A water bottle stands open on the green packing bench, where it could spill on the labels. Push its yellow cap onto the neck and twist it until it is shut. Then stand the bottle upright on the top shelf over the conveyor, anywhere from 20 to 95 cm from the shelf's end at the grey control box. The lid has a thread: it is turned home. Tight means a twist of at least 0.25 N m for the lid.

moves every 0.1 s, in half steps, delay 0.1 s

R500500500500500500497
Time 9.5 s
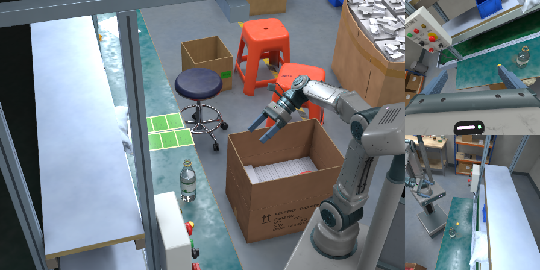C541 R542802590430556456473536589110e617746538

R494512502506492500500
R484534508518482497495
R472562515533466496500
R461588522545450493494
R453608523554436494500
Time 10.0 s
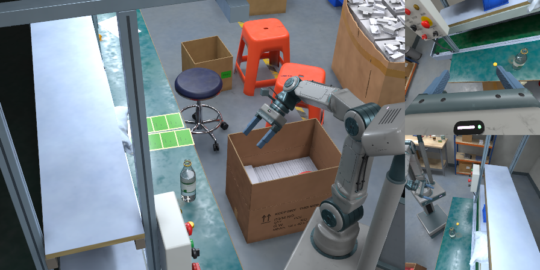C541 R538810592438564455459523588096e614746543

R446620526559424496494
R444622522559416498500
R443620518556410501495
R443616514553406503500
R442614510549404504494
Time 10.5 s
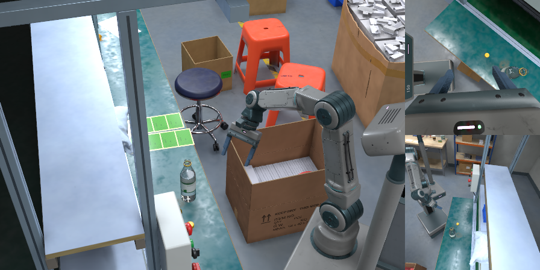C541 R524840598470586460410488542085e596749561

R439610504543402505500
R438608501538402504495
R436606495535400506500
R435602487531398507495
R434600479529398508500
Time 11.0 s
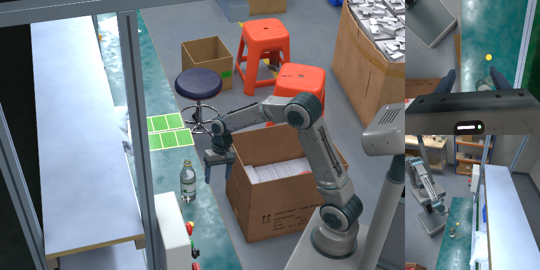C541 R511865599493596475409483461074e575759572

R432600475526398507495
R434596470522402506500
R439590466517408506500
R447576465515418505500
R455564466512430504496
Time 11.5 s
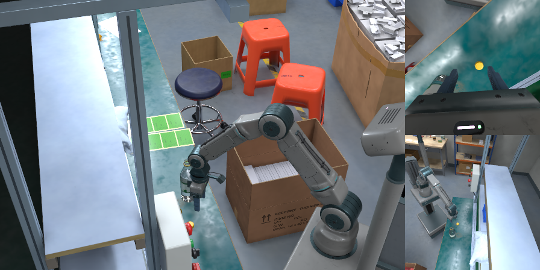C541 R494890592501600492474493404064e555773576

R463550472508446503500
R472540479506460504500
R484524487503474503500
R495510493503488501500
hold
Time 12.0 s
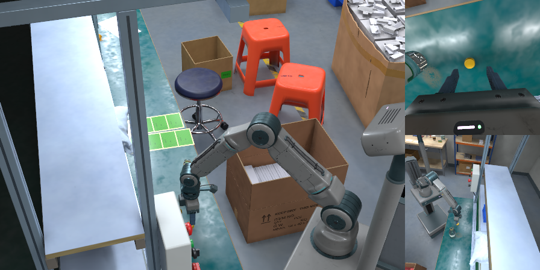C541 R485903586500600500520500402060e546781575

hold
R500500500
R499506503500500500497
R498522505
R497542508500500500493
R495554509
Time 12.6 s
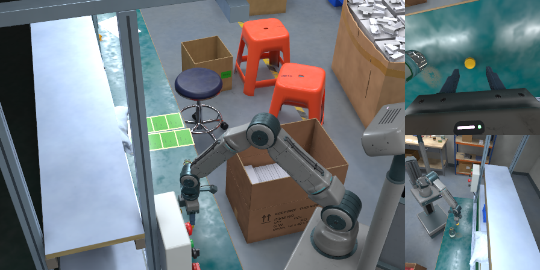C541 R485903586500600500520500402057e545782575

R495556509500500500496
R498548505
R499538503
R498520501
R500508500
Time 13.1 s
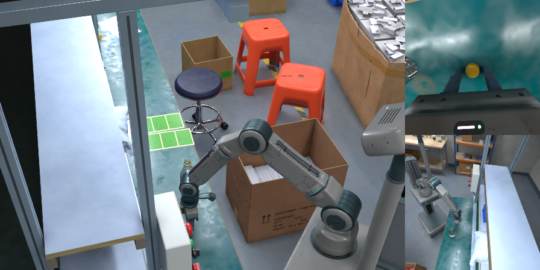C541 R484917588500600500520500402048e540791577

hold
hold
R500500500500500500460
R500500500500500500460
R500500500500500500461
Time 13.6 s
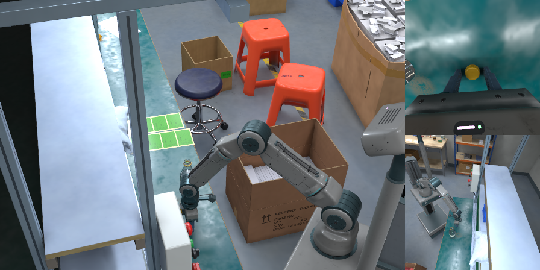C541 R484918588500600500520500402039e539791577

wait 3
R500498500
R500490500e502490506
R500476500e502476506
R500458500e501460504
R500446500e504450499
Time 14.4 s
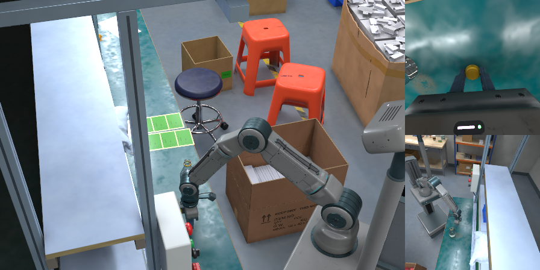C541 R484915588500600500520500402030e540789578

R500444500e504448499
R500448500e502452499
R500456500e500454500
R500454500e500454500
R501454502e500454500
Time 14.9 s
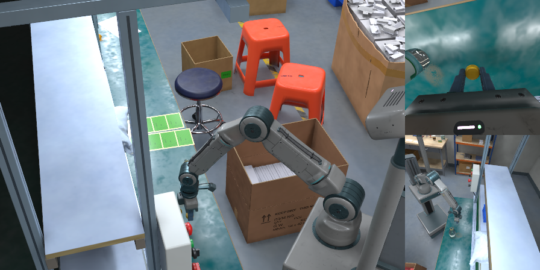C541 R484902588500600500520500402030e540777578

R500454500e500454500
R500462500e496460501
R500476500e494472502
hold
hold
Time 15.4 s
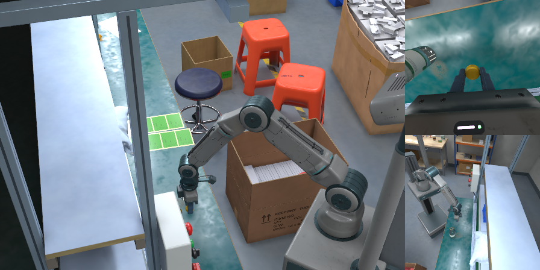C541 R484893588500600500520500402030e540766578

hold
hold
hold
R500482511500488500500
R498464522500472500500
R499446535500446500500
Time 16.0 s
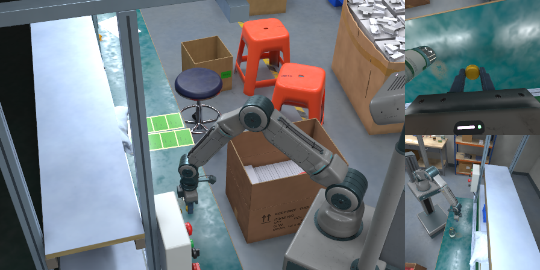C541 R484893588500600500521500402030e540766578

R498438539500424500500
R499430546500410500500
R497428546500404500500
R497428546502402499500
R497430546503400501500
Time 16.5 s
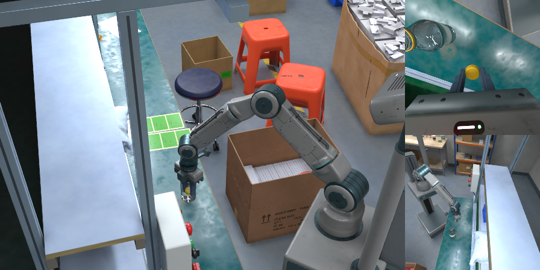C541 R484876598500600500577500436030e550761589

R497432548503400501500
R498436550500402500500
R500452554502406499500
R502472555502412499500
R504492554502424499500
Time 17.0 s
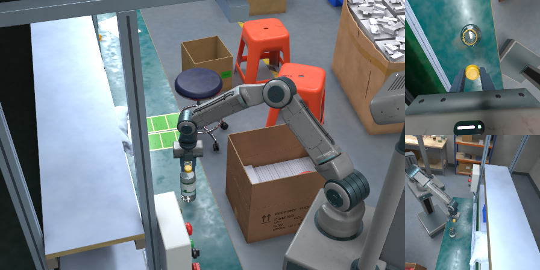C541 R483860611500600500599500516030e560760599

R505504550500436500500
R503512542500452500500
R499516530500466500500
R498512518
R500506504500494500500
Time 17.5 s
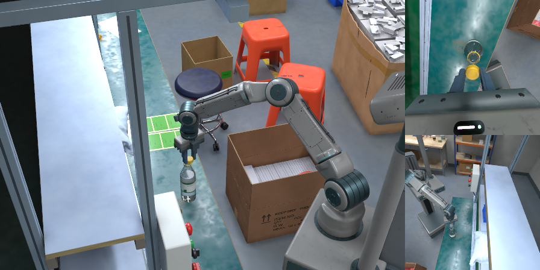C541 R484860622500600500578500563030e562767606

hold
R502498499
hold
R498502505
R492504512
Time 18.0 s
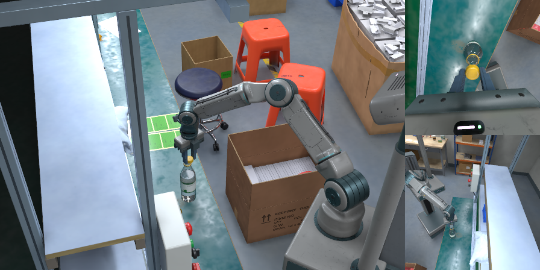C541 R484861623500600500576500565030e562767607

R490510517
R489512515
R493512509
R497512503
R501510502
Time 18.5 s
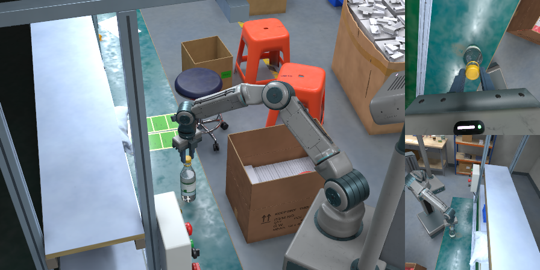C541 R482864626500600499576500565030e560771608

R500508500
R500506500
R500506500
R500506500
hold
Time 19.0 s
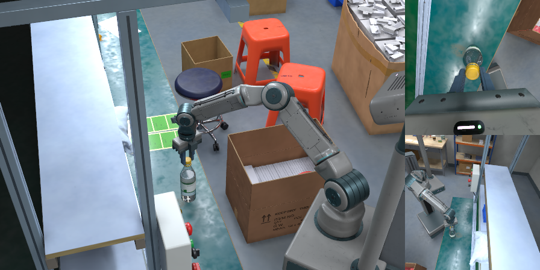C541 R482866626500600500576500565030e560772608

R500500500
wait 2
R500502500
R500508500500502500500
R500514500500506500500
R500518500499510498500
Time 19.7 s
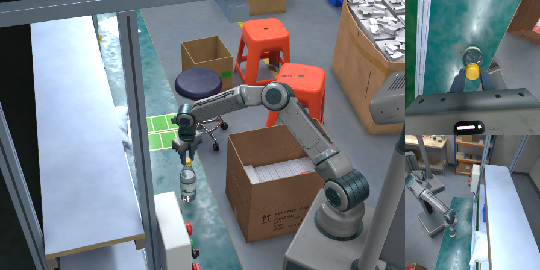C541 R482866626500600500576500565030e559772608

R502524499499516498500
R502528499499526496500
R504532500499542496500
R504534500499562496500
R504536500499578498500
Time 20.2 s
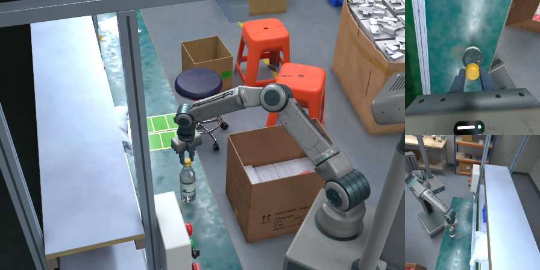C541 R481866626501600500587499549030e558772607

R504536500499592496500
R506538500499598496500
R506536500499600496500
R506536500499600496500
R506538500499602496500
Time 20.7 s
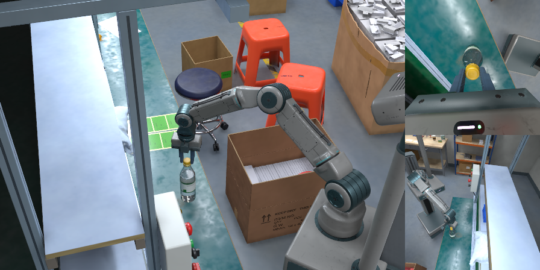C541 R481867626501600500599499483030e555769602

R506538500499602496500
R506538500499602496500
R508538499499600496500
R508536499499600496500
R508536499499602496500
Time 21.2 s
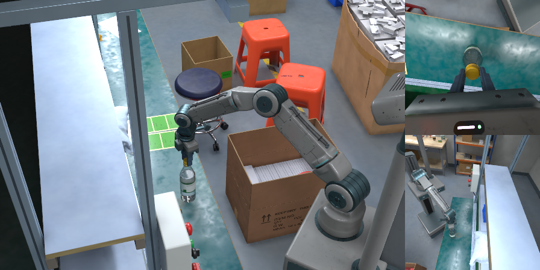C541 R481867626501600500543500410030e551766595

R508538499499602496500
R508538499499602496500
R506538500499600496500
R506538498499600496500
R506538498499602496500
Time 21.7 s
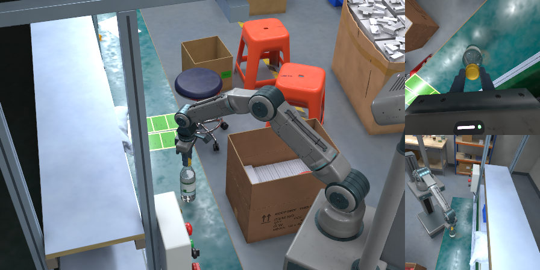C541 R481867626501600500459500409030e547765589

R507538497499602496500
R507538497499602496500
R506538498499600496500
R506538498499594496500
R506538498499586496500
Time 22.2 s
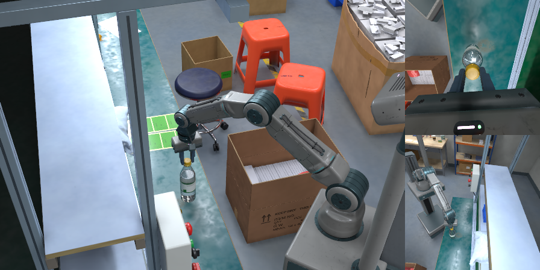C541 R481867626501600500404501473030e543765582

R507538497499568496500
R507538497499554496500
R506538498499546496500
R506540498499544496500
R506540498499544496500
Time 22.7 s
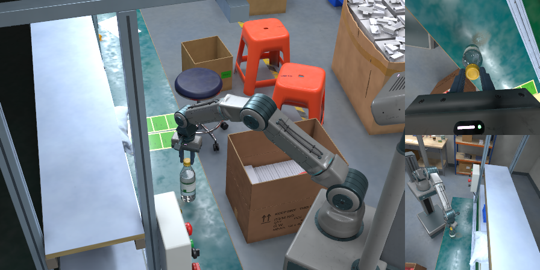C541 R481867626501600500404501529030e540766578

R506538498499544496500
R506538498499544496500
R506538498499544496500
R506540498499546496500
R506540498497544497500
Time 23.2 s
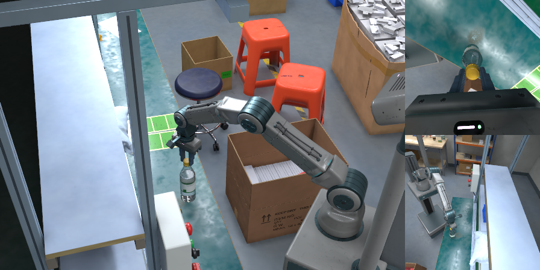C541 R481867626501600500421501561030e538766575

R506538498497534497500
R496504501500486500500
hold
hold
hold
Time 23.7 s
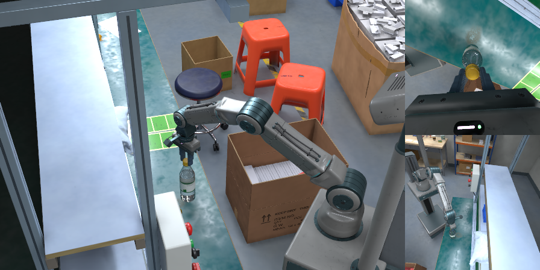C541 R481867626501600500426501567030e538767575

hold
R500504500500500500530
hold
hold
hold
